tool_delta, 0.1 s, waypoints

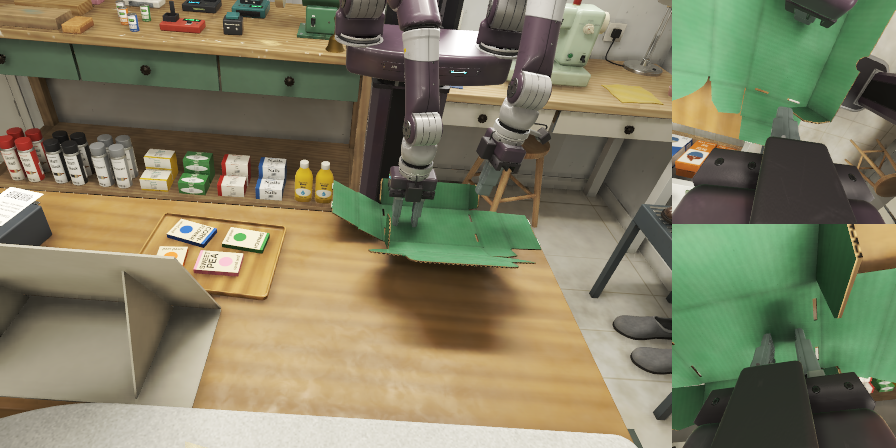R 200 638 834, 0 100 -1, -100 0 2, 32. L 360 551 843, -12 99 -2, -12 0 99, 0. Base. Camera 1473, 4 62 78, 100 -7 0

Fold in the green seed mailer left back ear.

R499501510501500500501 L460432495503517480500 B500500500
